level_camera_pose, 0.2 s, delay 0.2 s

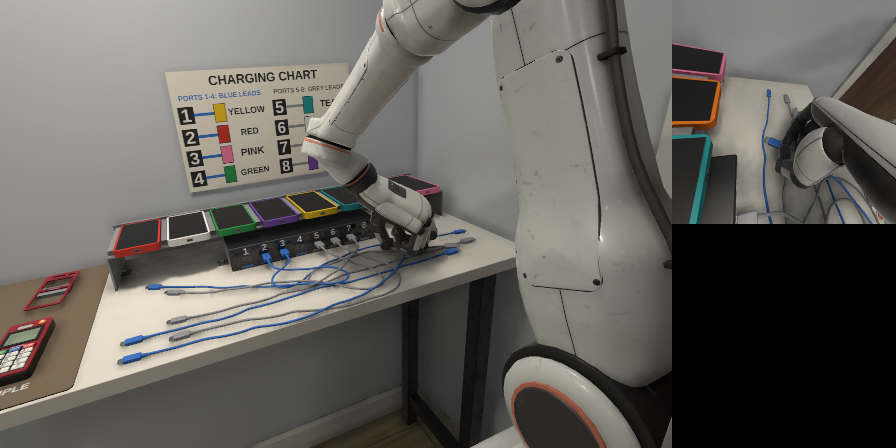R 115 346 725, -1 96 27, 99 5 -14, 0, tips 25 64 153, 26 83 154, 9 61 101, -14 57 90, -30 56 81. Base. Camera 343, -2 36 93, 100 7 0
R529587431499596527599505486000t500500500i500500500m500500500r500500500l500500500 B500500500

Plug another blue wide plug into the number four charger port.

R528586431498596527599506487001t502516490i502485493m500500493r500501494l500502495
